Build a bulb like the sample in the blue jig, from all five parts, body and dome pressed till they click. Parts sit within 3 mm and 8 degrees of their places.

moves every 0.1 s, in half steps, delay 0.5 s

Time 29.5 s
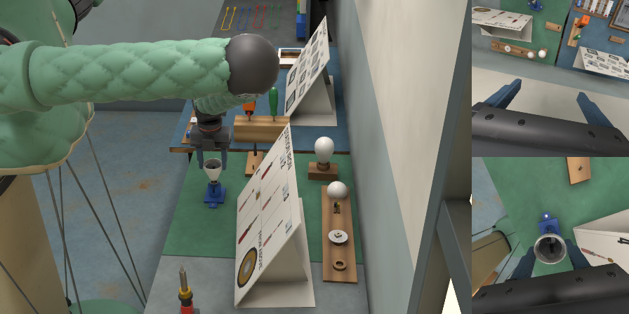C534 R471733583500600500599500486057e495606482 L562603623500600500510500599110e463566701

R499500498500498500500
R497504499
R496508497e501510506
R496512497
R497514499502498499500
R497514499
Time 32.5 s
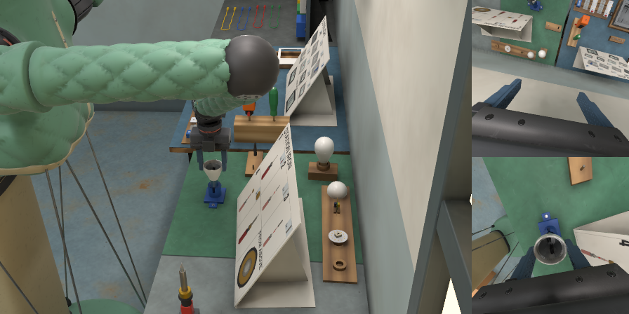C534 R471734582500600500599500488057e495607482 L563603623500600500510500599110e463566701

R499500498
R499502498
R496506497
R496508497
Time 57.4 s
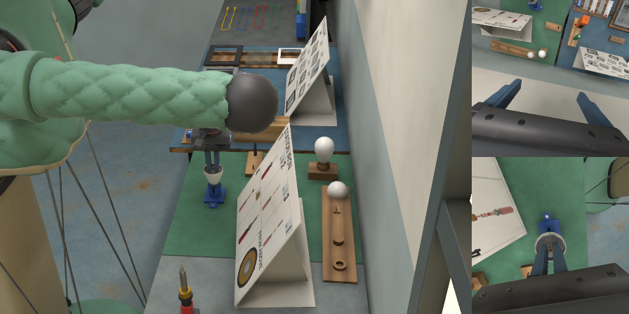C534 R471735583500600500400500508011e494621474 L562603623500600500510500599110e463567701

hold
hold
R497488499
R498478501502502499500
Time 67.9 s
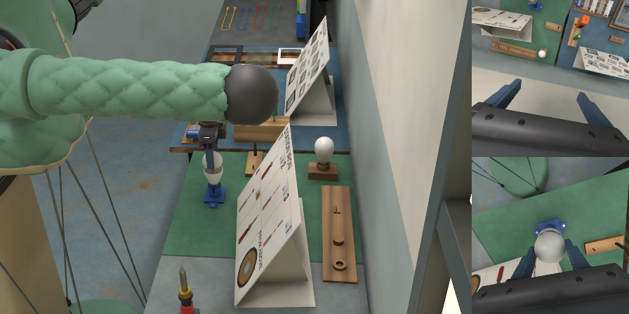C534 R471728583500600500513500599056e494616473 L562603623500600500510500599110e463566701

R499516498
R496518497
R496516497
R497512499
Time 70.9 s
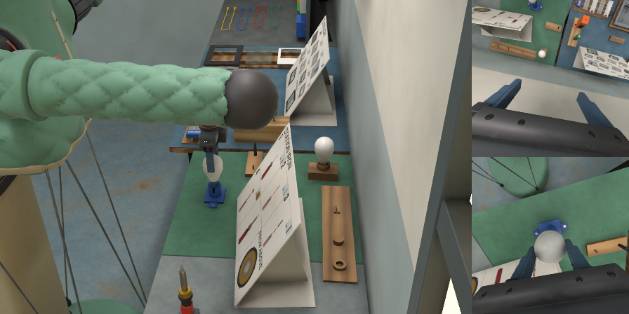C534 R471731583500600500513500599056e494619473 L562603623500600500510500599110e463566701

R497498499
hold
hold
R499490498
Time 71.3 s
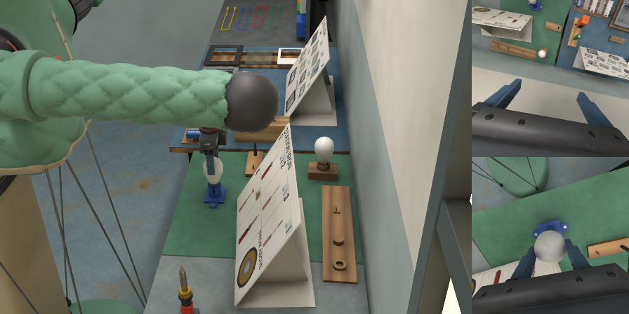C534 R471733583500600500513500599056e494620473 L563603623500600500510500599110e463566701

R498478496
R496462497e501476497 Le512506489
R497448499
R497434499
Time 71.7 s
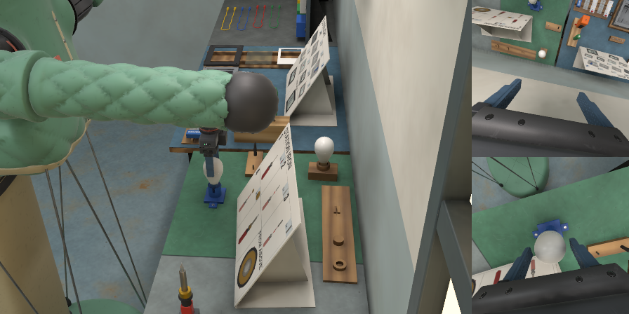C534 R471733583500600500513500599074e494620473 L562603623500600500510500599110e463566701

R497426499
R497432499
R496442497
R499456498
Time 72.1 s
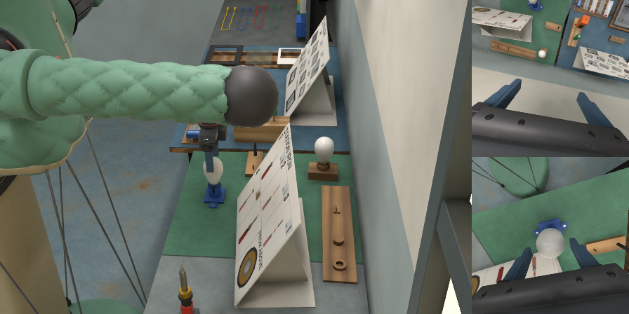C534 R471724583500600500513500599074e494614472 L562603623500600500510500599110e463566701

R497472499
hold
R497494499
hold
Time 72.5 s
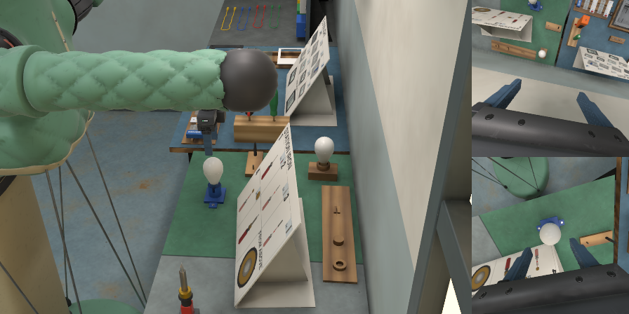C534 R471711582500600500513500599074e493605469 L562603623500600500510500599110e463566701

hold
hold
hold
hold
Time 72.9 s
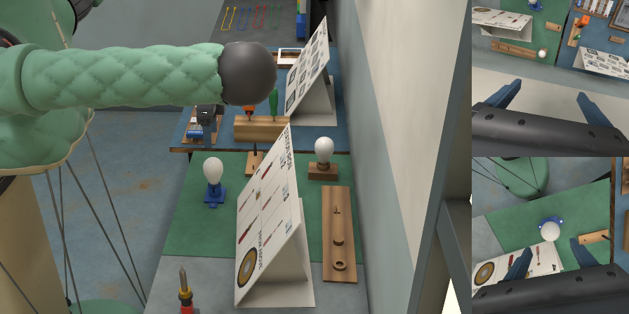C534 R471708583500600500513500599074e493603469 L562603623500600500510500599110e463566701

hold
hold
hold
hold
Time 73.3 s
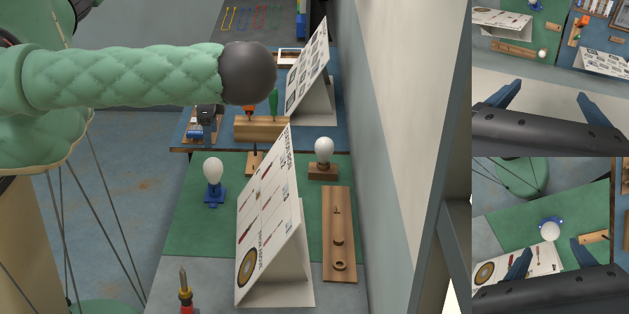C534 R471708583500600500513500599074e493603469 L562603623500600500510500599110e463566701

hold
hold
hold
hold
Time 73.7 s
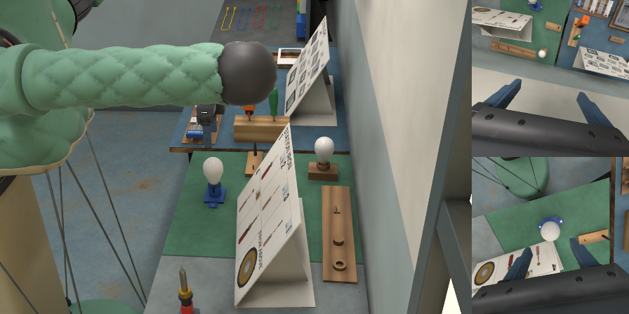C534 R471708583500600500513500599074e493603469 L562603623500600500510500599110e463566701

done
